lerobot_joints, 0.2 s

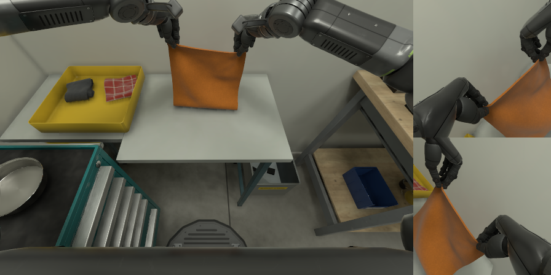R joints 92 38 -82 94 57 -57 45, 606 -100 227, 25 10 -96, 90 34 27, 0, tips 14 42 125, 21 51 126, 4 50 125, -13 47 122, -28 49 109. L joints 114 34 -110 89 71 -42 51, 622 99 249, 25 -9 -96, -91 33 -27, 0, tips 15 -37 125, 20 -50 126, 5 -47 125, -12 -47 122, -28 -49 109. Torso joints 333. Base. Head 0 55. Camera 72 0 533, 56 0 -83, 0 -100 0
{"right_j1.pos": 92.2, "right_j2.pos": 37.6, "right_j3.pos": -82.2, "right_j4.pos": 94.3, "right_j5.pos": 57.4, "right_j6.pos": -57.0, "right_j7.pos": 44.5, "right_grip.pos": 0, "right_thumb_x.pos": 14.3, "right_thumb_y.pos": 41.5, "right_thumb_z.pos": 124.7, "right_index_x.pos": 21.0, "right_index_y.pos": 50.7, "right_index_z.pos": 125.8, "right_middle_x.pos": 3.6, "right_middle_y.pos": 50.4, "right_middle_z.pos": 125.2, "right_ring_x.pos": -12.8, "right_ring_y.pos": 47.2, "right_ring_z.pos": 121.9, "right_little_x.pos": -27.6, "right_little_y.pos": 49.1, "right_little_z.pos": 109.1, "left_j1.pos": 113.9, "left_j2.pos": 33.5, "left_j3.pos": -110.4, "left_j4.pos": 89.3, "left_j5.pos": 71.0, "left_j6.pos": -42.0, "left_j7.pos": 50.8, "left_grip.pos": 0, "left_thumb_x.pos": 14.7, "left_thumb_y.pos": -36.6, "left_thumb_z.pos": 124.9, "left_index_x.pos": 20.1, "left_index_y.pos": -50.4, "left_index_z.pos": 125.6, "left_middle_x.pos": 4.5, "left_middle_y.pos": -47.5, "left_middle_z.pos": 124.9, "left_ring_x.pos": -12.5, "left_ring_y.pos": -47.2, "left_ring_z.pos": 122.0, "left_little_x.pos": -27.6, "left_little_y.pos": -49.0, "left_little_z.pos": 109.3, "t1.pos": 333.2, "forward.pos": 0.0, "left.pos": 0.0, "turn_left.pos": 0.0, "pan.pos": 0.1, "tilt.pos": 55.0}

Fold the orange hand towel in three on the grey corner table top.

{"right_j1.pos": 91.1, "right_j2.pos": 33.1, "right_j3.pos": -82.3, "right_j4.pos": 83.2, "right_j5.pos": 59.0, "right_j6.pos": -52.5, "right_j7.pos": 38.3, "right_grip.pos": 0, "right_thumb_x.pos": 17.3, "right_thumb_y.pos": 64.7, "right_thumb_z.pos": 114.9, "right_index_x.pos": 19.6, "right_index_y.pos": 36.3, "right_index_z.pos": 120.0, "right_middle_x.pos": 4.4, "right_middle_y.pos": 44.2, "right_middle_z.pos": 122.1, "right_ring_x.pos": -12.8, "right_ring_y.pos": 47.2, "right_ring_z.pos": 122.0, "right_little_x.pos": -27.0, "right_little_y.pos": 49.4, "right_little_z.pos": 109.0, "left_j1.pos": 110.0, "left_j2.pos": 28.6, "left_j3.pos": -109.8, "left_j4.pos": 76.8, "left_j5.pos": 76.1, "left_j6.pos": -38.2, "left_j7.pos": 42.0, "left_grip.pos": 0, "left_thumb_x.pos": 17.1, "left_thumb_y.pos": -60.9, "left_thumb_z.pos": 115.2, "left_index_x.pos": 19.3, "left_index_y.pos": -35.3, "left_index_z.pos": 119.6, "left_middle_x.pos": 4.8, "left_middle_y.pos": -41.8, "left_middle_z.pos": 121.8, "left_ring_x.pos": -12.5, "left_ring_y.pos": -47.1, "left_ring_z.pos": 122.0, "left_little_x.pos": -27.5, "left_little_y.pos": -49.0, "left_little_z.pos": 109.3, "t1.pos": 332.4, "forward.pos": 0.1, "left.pos": 0.0, "turn_left.pos": 0.0, "pan.pos": 0.1, "tilt.pos": 55.0}
